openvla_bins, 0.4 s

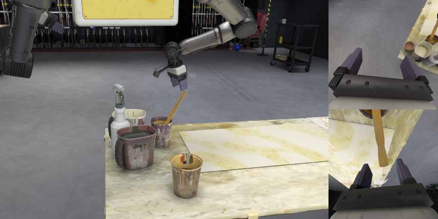R 75 -118 1364, 22 86 47, -50 -31 81, 60. L -503 -401 1322, 58 26 77, 52 62 -60, 94. Base. Camera 665, 2 -94 -35

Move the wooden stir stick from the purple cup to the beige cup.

137 154 142 127 127 130 164 128 128 128 128 128 128 255 128 128 128
